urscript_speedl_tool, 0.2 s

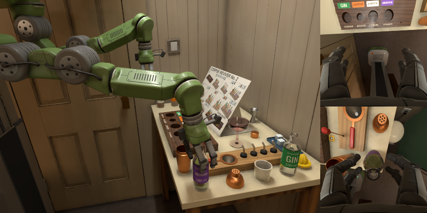R 102 416 564, 16 98 6, 32 0 -95, 60, tips 18 -38 147, 18 38 147, -18 38 147, -18 -38 147. L -74 243 956, 0 100 0, 8 0 -100, 126, tips 18 74 147, 18 -74 147, -18 -74 147, -18 74 147. Base. Camera 529, -3 36 93, 100 7 0

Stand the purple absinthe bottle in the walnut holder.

speedl(in_tool([-0.009, 0.002, 0.046, 0.00, 0.00, 0.00]), a=5) # right
rq_move(163) # right
set_thumb([0.000, 0.023, 0.000]) # right
set_index([0.000, -0.021, 0.000]) # right
set_middle([0.000, -0.021, 0.000]) # right
set_ring([0.000, 0.021, 0.000]) # right
speedl(in_tool([0.000, 0.000, 0.000, 0.00, 0.00, 0.00]), a=5) # left
rq_move(0) # left
set_thumb([0.000, 0.000, 0.000]) # left
set_index([0.000, 0.000, 0.000]) # left
set_middle([0.000, 0.000, 0.000]) # left
set_ring([0.000, 0.000, 0.000]) # left
set_base([0.000, 0.000, 0.00])
